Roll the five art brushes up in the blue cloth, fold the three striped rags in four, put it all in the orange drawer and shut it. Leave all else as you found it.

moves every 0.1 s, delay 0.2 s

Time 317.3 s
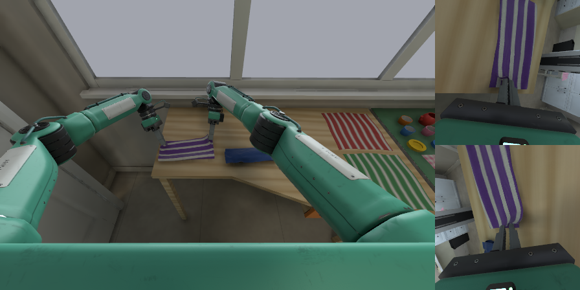C553 R492658382486583446495554584014e539588330 L438659377537577449505443418003e392588320 E500552

R502498500503500500500 L501499503
R501496503504500500504 L501497505502501500500
R502495506506500501500 L500496508503501501500
R502495508506500501500 L501495509504501501504
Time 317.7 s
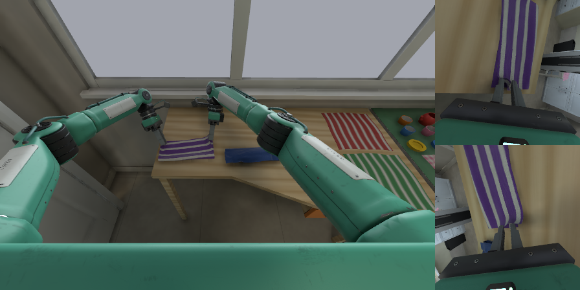C553 R493658383486586450495550587018e544589330 L438659379537578450504444417016e393588320 E500552

R503494509506500501500 L501495510505501501500
R501493508507500500504 L501494511506501502500
R502493506507500500500 L501494509506500502500
R503492503507500500500 L502493507506500502503
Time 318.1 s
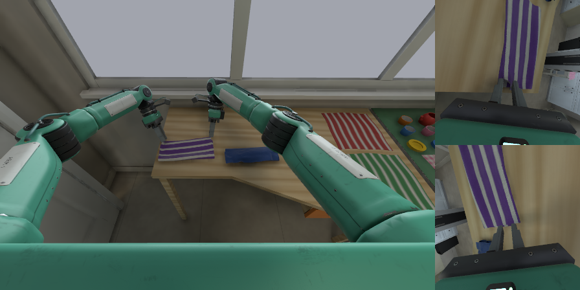C553 R493656388485590460495540591022e548589331 L438658384535582455504451413020e395587322 E500552

R504491501507500501500 L501492504506498503500
R506489498507500501500 L502489503507497504500
R509487497507500501500 L504487502508494504500
R511484497508500501503 L506484501509492505503
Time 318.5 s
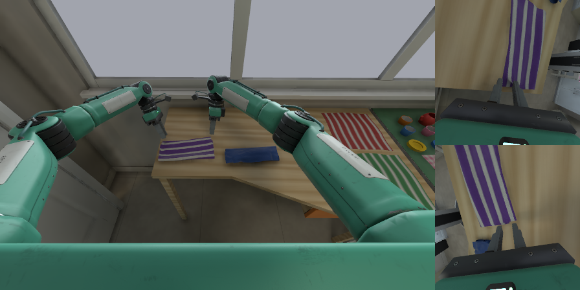C553 R495652388485594469495531595022e558590332 L439654386532588464509460409023e391584320 E500552

R514483497508501501500 L506483501510490505500e482487493
R514482496507501500500 L507483501510490505500
R513484497507501500500e524494500 L507485501509490505500
R511486498506500501500 L506487501508491505500
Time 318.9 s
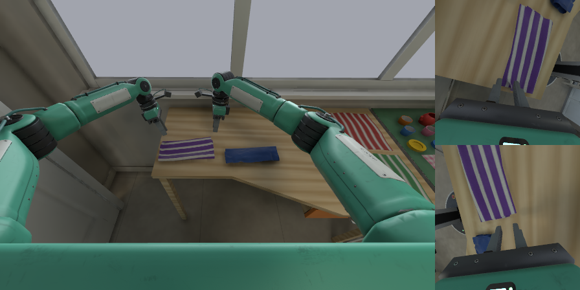C553 R499646388484596479496521598025e572590332 L440649387530593479523472407026e383579317 E500552

R510490498504500501500 L504489500506493503500
R507493498502500500500 L504492500504496502503
hold
hold
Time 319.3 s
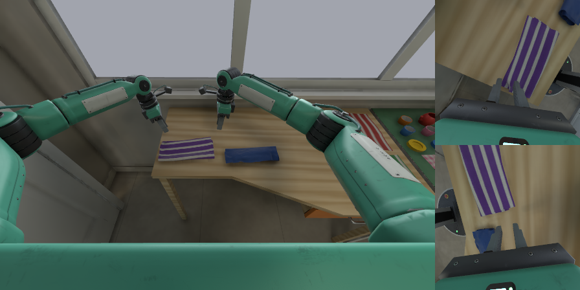C553 R503642387484598485496514599025e579588332 L442645388526596491534482408029e379576315 E500552

hold
hold
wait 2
R500499496501503500500 L501499499500503500500
R498499493501506501500 L501499500501506500500
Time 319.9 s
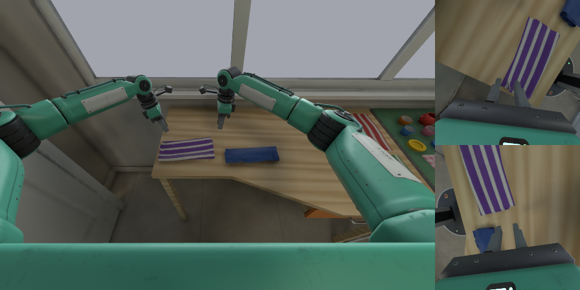C553 R503642387484598485496514599025e579588332 L442645388526596491534482408029e379576315 E500552

R497500490502508501500 L502499500502509499500
R497500489502509501500 L503498501502511499500
R496499488502511500500 L503498501502513499500
R495499487502512500503 L503498501502514499500
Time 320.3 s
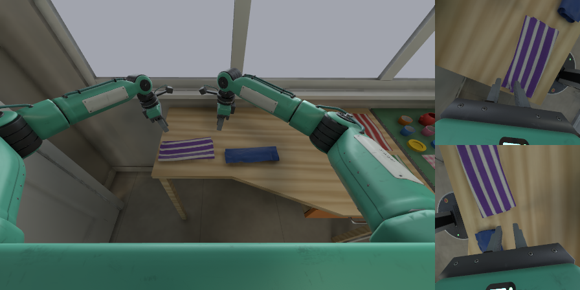C553 R502642385482598489504512599025e583590330 L443645388526596490524483404029e380576316 E500552

R494500485502513501500 L504499501502515498500
R494501484502514501500 L504499501502516498500
R494500484503514501500 L504499501502517498500
R493500484503515501500 L504499501503518499500e510499507
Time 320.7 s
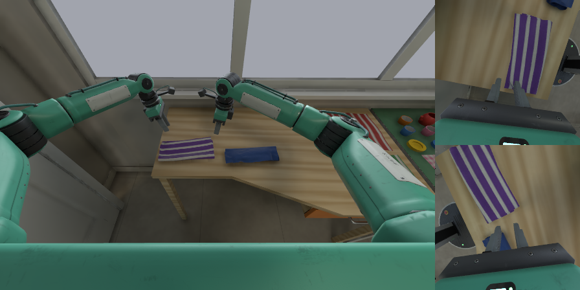C553 R499642379480598495522510597028e587593328 L444645389526596487504486401029e383577317 E500552

R492501484503516501500 L505499501503519498500e511498508
R492501484503516501500 L505498501503519498500
R491500484503516501500 L505499501502519498500
R491500484503516500500 L505499501502519498500
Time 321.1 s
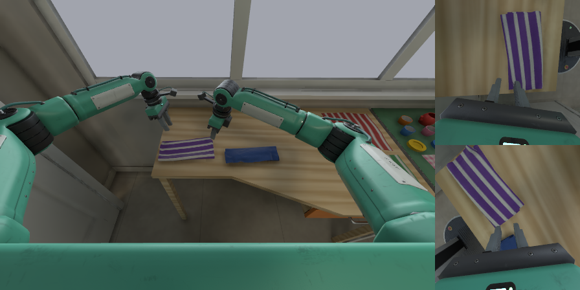C553 R496642373479598504543506590028e589597326 L445645390524596484477489403029e386576320 E500552

R490501485503517500500 L506499500502519498500
R490501485503516501500 L505499500503519498500
R490501485502516501500 L506499500503519498500
R491501487502516501500e493505499 L506499501502519499500
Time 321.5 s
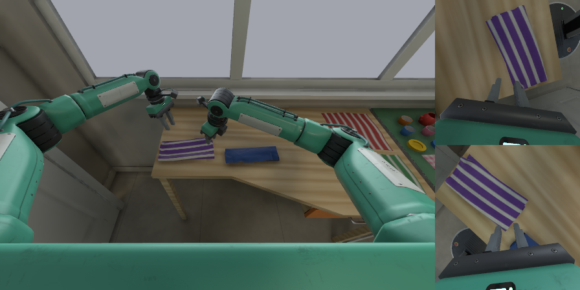C553 R492643366480597514565503576028e588600325 L448645391522595480448494415029e389577322 E500552

R490501488503515501500 L506499501502518499500
R490501489503514501500 L506499500501517498500
R490501491502514500500 L506499499501516498500
R491501493502513500503 L506499499501515499500
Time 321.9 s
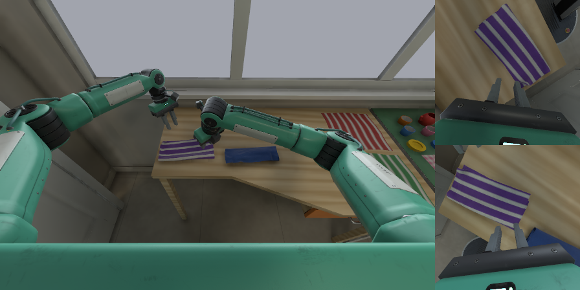C553 R488644362482596520579501561028e584603324 L450645391519596477429497429029e394578324 E500552

R490501495502511500500 L506499500501514499500e512497506
R491502496502510501500 L506499500501513499500
R490502497502510501500 L506499498501512499500
R489503498502510500500 L508501496500512499500
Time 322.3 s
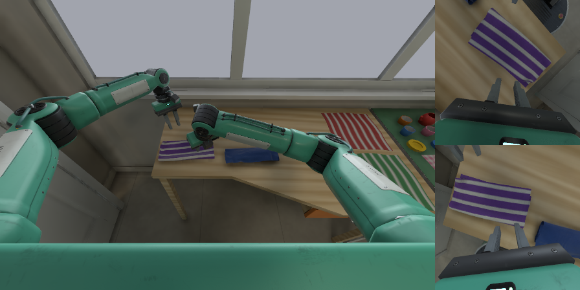C553 R483645360487596526589500545031e579605324 L452645392516595474415500448029e397577326 E500552

R487505500502509500500 L508504494499512499500
R487507501502509500500 L509506493499512500500
R486509501502509501500 L510508491499511500500
R486509501502509501500 L511509490499511500500
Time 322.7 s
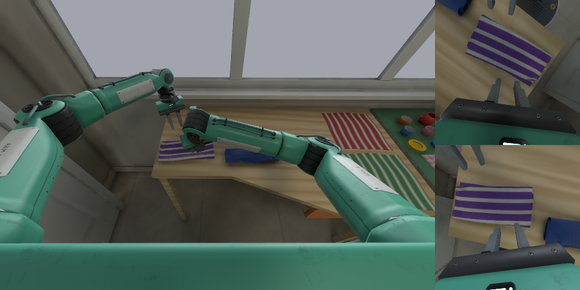C553 R479647360490595529594500533031e572608324 L455646390513595472408501461029e401578327 E500552

R485510500501509501500 L510510489499511500500
R486510501501509500500 L511510489499511500500
R486509501502508500500 L511510489499510499500
R488508501502506501500 L510510490499508500500
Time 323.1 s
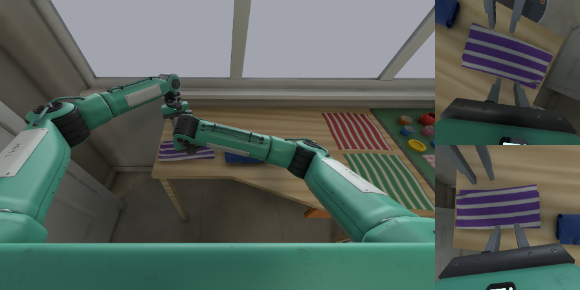C553 R472652360494595532598500519031e564611322 L459651386507595468402500479029e404580328 E500552

R490508501501505501500 L508509491499507500500
R492507500501505501500 L507507491499506500500
R494505500501504500500 L505505493499504500500
R496502500 L504503495500503500500
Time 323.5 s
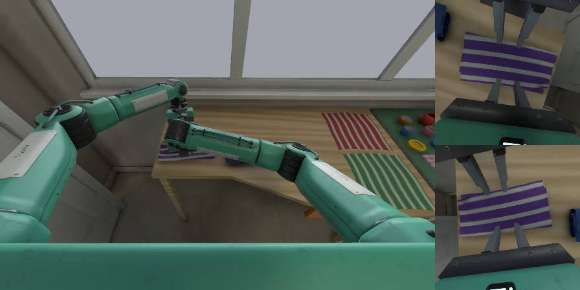C553 R467655361496594534599500511031e558612321 L463655383504594466401501488029e406583328 E500552

R498500500
hold
hold
R501502499 L501501499
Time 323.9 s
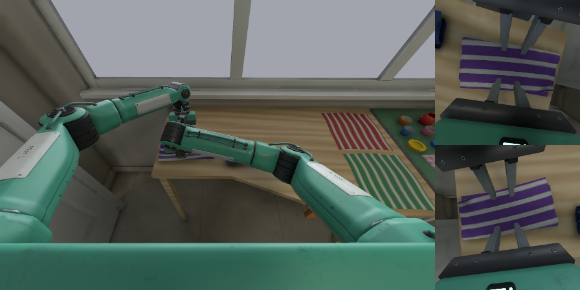C553 R466656361497594534600500509031e557613321 L464656382503594466400501492029e407583328 E500552

R501504499e501499501 L501503499
R501507499 L501506499e506501502
R501508500 L501508499
R501510500 L501508499
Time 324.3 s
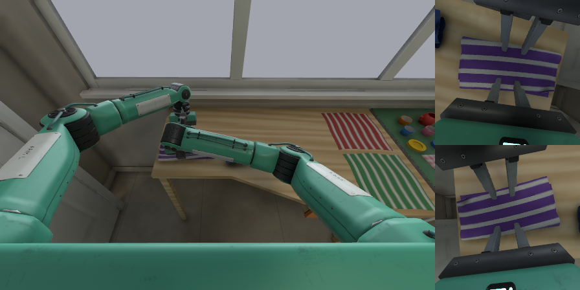C553 R466659361497594534600500509031e557612321 L464659382503594466400501492029e407584328 E500552

R500509500 L501508499
R500507499500500500497 L500506499
R500505499 L501504499
hold
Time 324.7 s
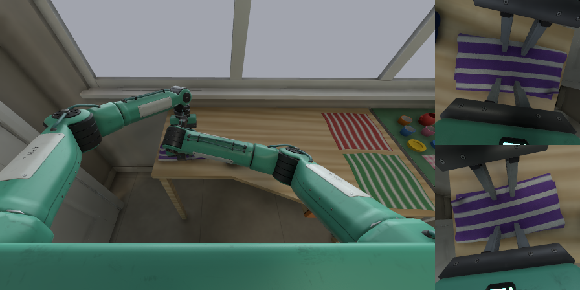C553 R465662361497594534600500509028e556614320 L464662382503594466400501492029e408585328 E500552

hold
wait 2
R501499499500500500503
hold
hold
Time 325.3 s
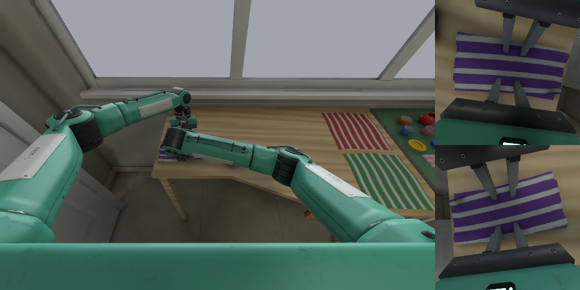C553 R465663362497594534600500509029e556614319 L464662382503594466400501492029e409585328 E500552

R501499499500500501497
hold
hold
L500500499
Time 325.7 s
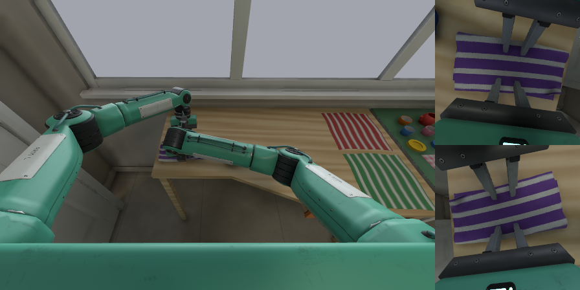C553 R465663361496594534600501509028e557614319 L464662382503594466400501492029e409585328 E500552

R501500499 L500501499
R501502499 L501502498
R501502499500500500503
R501502499 L501502499
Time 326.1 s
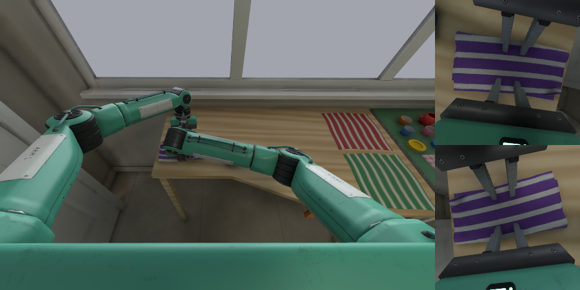C552 R465663362496594534600501509028e557615319 L464663382503594466400501492029e409586328 E500552

hold
hold
hold
hold
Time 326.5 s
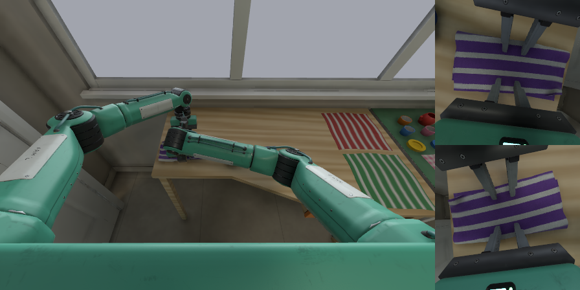C552 R465664362496594534600501509030e557615320 L464663382503594466400500492029e409586329 E500552

hold
R501502500500500499493 L500501499500500500495
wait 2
R501502499
R501501499500500500494 L501501499500500500494
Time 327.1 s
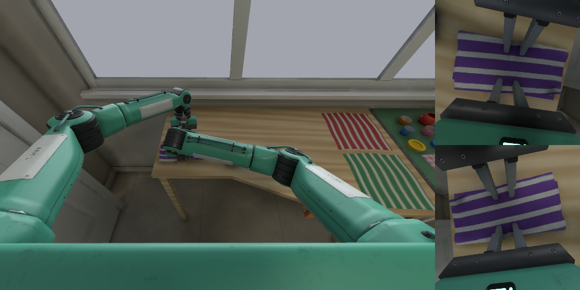C552 R465663362497594534600500509024e556615320 L464663382503594466400500492024e409586329 E500552

hold
R501502500 L501502499
hold
R501502499500500500494 L501501499500500500493
hold
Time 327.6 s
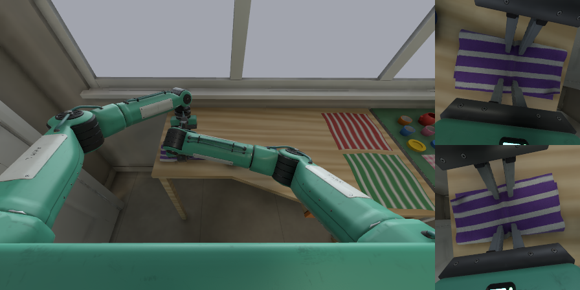C552 R465663362497594534600501509018e556615320 L464663382503594466400500492019e409586329 E500552

hold
hold
R501501499500500500495 L500502499500500500495
hold
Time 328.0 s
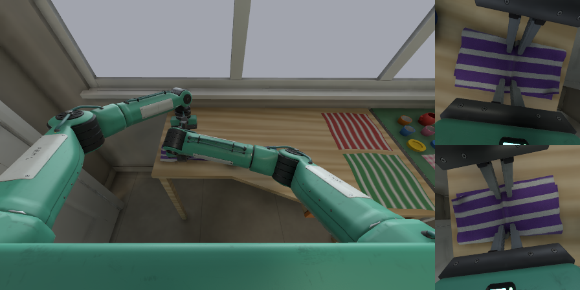C552 R465663362496594535600501509013e557615320 L464663382503594466400500492013e409586329 E500552

R501502499 L500501498
hold
L500502499500500500495
hold
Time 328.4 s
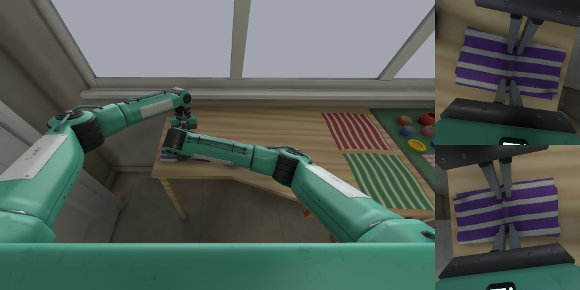C552 R465663362496594535600501509009e557615319 L464663382503594465400500492009e409586329 E500552

hold
L500501499
hold
hold
L501502499
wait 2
L500501499
hold
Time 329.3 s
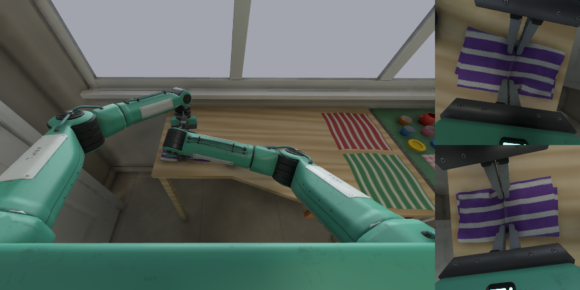C552 R465663362496594535600501509008e557615320 L464663382503594465400500492002e409586329 E500552

hold
hold
hold
L501502499
hold
hold
L500501499
hold
hold
L501502499
hold
L501501499
hold
hold
hold
hold
R501501499 L500502499
hold
R501502499
L501501499
hold
hold
hold
L501502499
hold
hold
L500501499
hold
hold
L501502499
hold
L501501499
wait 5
R501501499
L500502499
R501502499
hold
L501501499
hold
hold
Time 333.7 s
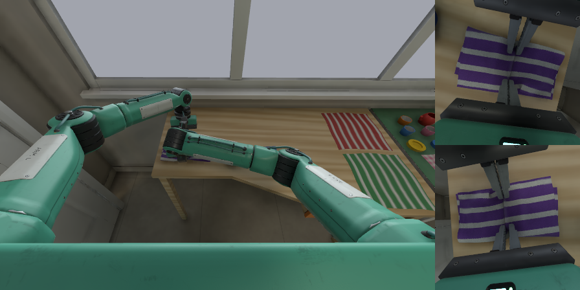C552 R465663362496594535600501509008e557615319 L464663382503594465400500492002e409586329 E500552

hold
L501500500500500500505
L501498500500500500506
L501496500
L500494499501500500509
L500495499502499500500
L501496499503499500508
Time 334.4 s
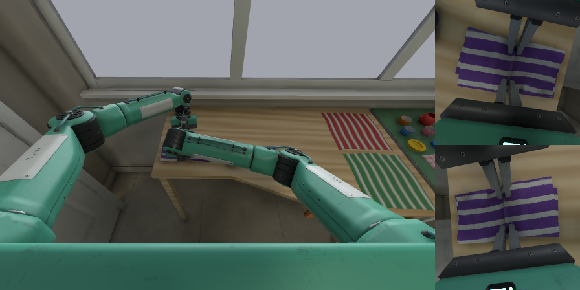C552 R465663362496594535600501509008e557615319 L464662382503594465400500492015e409585328 E500552

L501497499503500501500
L500498499503500501509
L500498499503500500500
L500498499503500500509
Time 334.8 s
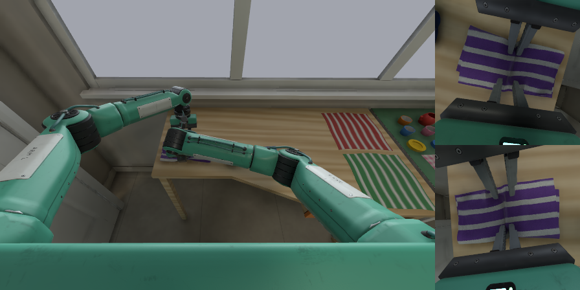C552 R465663362496594535600501509008e557615319 L464661382503595469400500492032e407585328 E500552

L501498499503500500500
L501498498503500501509
L500498498503500501500
L501498499503500500500
